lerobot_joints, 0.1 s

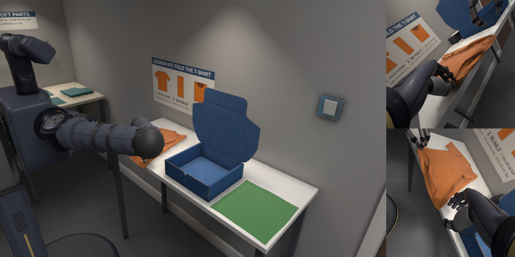R joints 106 68 -121 134 64 -49 38, 407 -203 888, -8 -7 -99, 80 59 -11, 38, tips 15 21 124, 21 73 126, 4 73 125, -13 73 121, -28 76 109. L joints 37 58 -71 135 4 -42 57, 427 81 847, 33 -27 -91, -71 56 -42, 0, tips 17 -47 121, 23 -59 125, 4 -55 124, -12 -54 121, -28 -56 109. Torso joints 648. Base. Camera -173 -1077 1549, 64 63 -44, 71 -71 1
{"right_j1.pos": 106.4, "right_j2.pos": 68.5, "right_j3.pos": -120.8, "right_j4.pos": 134.2, "right_j5.pos": 63.9, "right_j6.pos": -49.0, "right_j7.pos": 38.3, "right_grip.pos": 39, "right_thumb_x.pos": 14.9, "right_thumb_y.pos": 20.7, "right_thumb_z.pos": 124.1, "right_index_x.pos": 21.2, "right_index_y.pos": 73.4, "right_index_z.pos": 125.6, "right_middle_x.pos": 4.0, "right_middle_y.pos": 73.2, "right_middle_z.pos": 125.3, "right_ring_x.pos": -12.8, "right_ring_y.pos": 73.4, "right_ring_z.pos": 121.5, "right_little_x.pos": -27.9, "right_little_y.pos": 75.8, "right_little_z.pos": 109.5, "left_j1.pos": 36.7, "left_j2.pos": 57.6, "left_j3.pos": -71.3, "left_j4.pos": 134.6, "left_j5.pos": 4.1, "left_j6.pos": -42.2, "left_j7.pos": 56.6, "left_grip.pos": 0, "left_thumb_x.pos": 17.4, "left_thumb_y.pos": -46.7, "left_thumb_z.pos": 121.3, "left_index_x.pos": 23.0, "left_index_y.pos": -59.3, "left_index_z.pos": 125.5, "left_middle_x.pos": 3.8, "left_middle_y.pos": -55.3, "left_middle_z.pos": 124.0, "left_ring_x.pos": -12.4, "left_ring_y.pos": -53.6, "left_ring_z.pos": 121.4, "left_little_x.pos": -28.0, "left_little_y.pos": -55.7, "left_little_z.pos": 109.3, "t1.pos": 647.8, "forward.pos": 0.0, "left.pos": 0.0, "turn_left.pos": 0.0}

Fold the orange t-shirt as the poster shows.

{"right_j1.pos": 106.3, "right_j2.pos": 68.5, "right_j3.pos": -120.8, "right_j4.pos": 134.2, "right_j5.pos": 63.9, "right_j6.pos": -49.0, "right_j7.pos": 38.4, "right_grip.pos": 39, "right_thumb_x.pos": 15.5, "right_thumb_y.pos": 20.7, "right_thumb_z.pos": 124.0, "right_index_x.pos": 21.2, "right_index_y.pos": 73.5, "right_index_z.pos": 125.6, "right_middle_x.pos": 4.0, "right_middle_y.pos": 72.7, "right_middle_z.pos": 125.2, "right_ring_x.pos": -12.7, "right_ring_y.pos": 72.7, "right_ring_z.pos": 121.4, "right_little_x.pos": -27.9, "right_little_y.pos": 76.0, "right_little_z.pos": 109.5, "left_j1.pos": 39.8, "left_j2.pos": 56.0, "left_j3.pos": -72.4, "left_j4.pos": 134.9, "left_j5.pos": 9.5, "left_j6.pos": -47.8, "left_j7.pos": 54.8, "left_grip.pos": 0, "left_thumb_x.pos": 15.4, "left_thumb_y.pos": -43.7, "left_thumb_z.pos": 121.3, "left_index_x.pos": 21.1, "left_index_y.pos": -54.3, "left_index_z.pos": 123.5, "left_middle_x.pos": 3.8, "left_middle_y.pos": -57.3, "left_middle_z.pos": 124.0, "left_ring_x.pos": -12.4, "left_ring_y.pos": -58.6, "left_ring_z.pos": 121.4, "left_little_x.pos": -28.0, "left_little_y.pos": -60.7, "left_little_z.pos": 109.3, "t1.pos": 647.8, "forward.pos": -0.2, "left.pos": 0.0, "turn_left.pos": 0.0}
